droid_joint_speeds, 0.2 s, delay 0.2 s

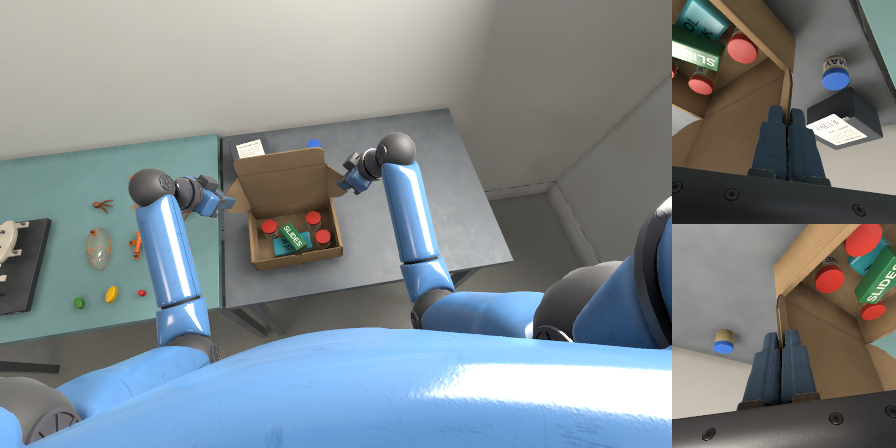R joints -2 8 103 21 -90 -43, 547 -116 182, 32 38 -87, -76 65 0, 6. L joints 7 8 103 24 -93 -51, 545 182 182, 33 -37 -87, 75 66 0, 6. Torso joints 787. Base. Camera 92 -11 892, 43 -8 -90, -18 -98 0

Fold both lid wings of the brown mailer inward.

[-0.45, -0.18, 0.20, -0.73, 0.25, 1.38, 1.00, -0.41, -0.22, 0.26, -0.66, 0.30, 1.35, 1.00, 0.000, 0.000, 0.000, 0.00]
